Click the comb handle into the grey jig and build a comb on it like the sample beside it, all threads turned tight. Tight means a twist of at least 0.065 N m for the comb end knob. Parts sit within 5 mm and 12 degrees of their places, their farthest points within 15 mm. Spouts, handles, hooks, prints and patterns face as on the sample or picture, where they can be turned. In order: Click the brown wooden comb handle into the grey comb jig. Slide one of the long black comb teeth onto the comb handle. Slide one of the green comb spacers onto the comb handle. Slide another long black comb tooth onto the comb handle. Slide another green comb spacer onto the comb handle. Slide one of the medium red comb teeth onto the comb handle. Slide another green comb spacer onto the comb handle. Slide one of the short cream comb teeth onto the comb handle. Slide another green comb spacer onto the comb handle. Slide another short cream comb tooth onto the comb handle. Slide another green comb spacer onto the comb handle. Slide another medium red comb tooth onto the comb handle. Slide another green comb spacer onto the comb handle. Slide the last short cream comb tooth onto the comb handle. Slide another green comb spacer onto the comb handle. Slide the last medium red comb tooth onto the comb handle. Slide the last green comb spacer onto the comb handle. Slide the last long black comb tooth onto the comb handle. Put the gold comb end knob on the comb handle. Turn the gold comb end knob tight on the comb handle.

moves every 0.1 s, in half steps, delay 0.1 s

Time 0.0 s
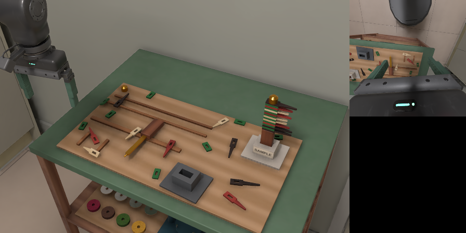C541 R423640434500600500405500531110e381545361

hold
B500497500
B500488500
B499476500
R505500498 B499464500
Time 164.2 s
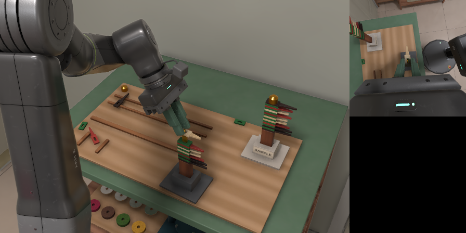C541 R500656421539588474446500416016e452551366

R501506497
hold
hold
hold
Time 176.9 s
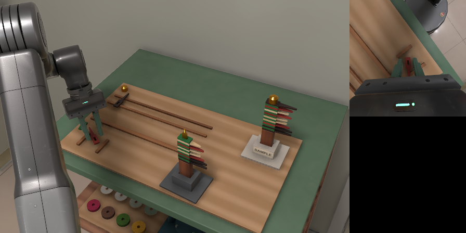C541 R434699462516594470411500454028e427583410

R501512497
hold
hold
R501498497500500500472
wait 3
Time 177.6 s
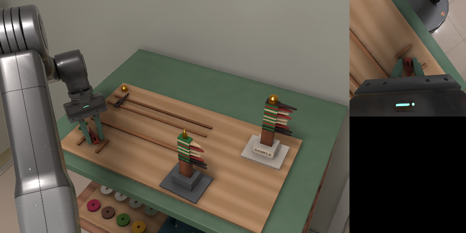C541 R434701462516594470411500454028e426584411

hold
hold
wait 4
R505472496
R513446490500506500500
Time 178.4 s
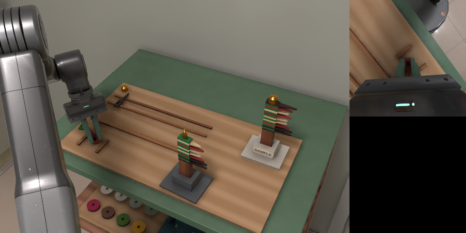C541 R434700462516594470411500454015e427583410

R535432475500524500500
R553432461497546499500
R555440457496560500500
R550450460496568500500
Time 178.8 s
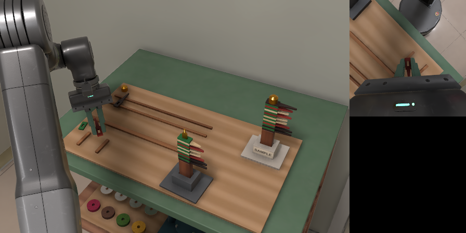C541 R442686456508594466403500477015e436573403

R547454463496572500500
R547454463496572500500
R545454464496572502500
R546454466496572502500
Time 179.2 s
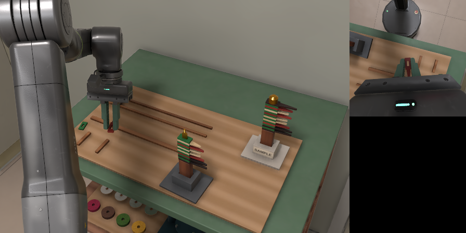C541 R453676449488593464405500531015e447566395

R547454468496570502500
R547454468497570503500
R547456468497572503500
R548456470497572503500
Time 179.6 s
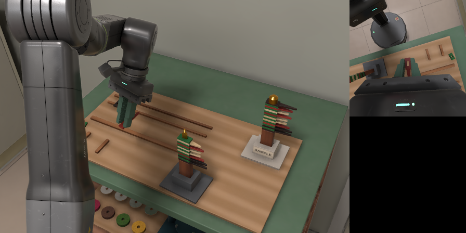C541 R463666442469591474436499576015e456559383

R549454472497570503500
R550454471497570503500
R550456471500572504500
R552458470500572504500
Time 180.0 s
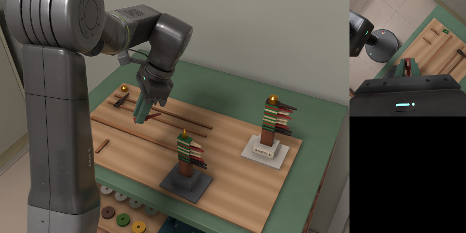C541 R474657436457590494485500599015e461553368

R557464470500570504500
R560472468501568502500
R565482464501560502500
R568492461501548502500
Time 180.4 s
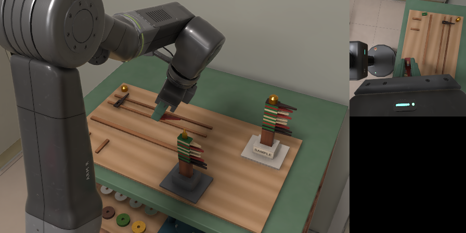C541 R487649429457589518538500593015e462549355

R557508466501528502500
R540516473
R522512486499502498500
hold
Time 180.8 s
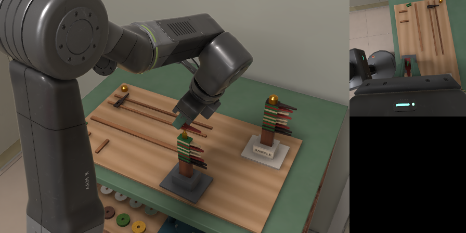C541 R499651422460588526554500584015e465549353

hold
hold
hold
hold
R496500500
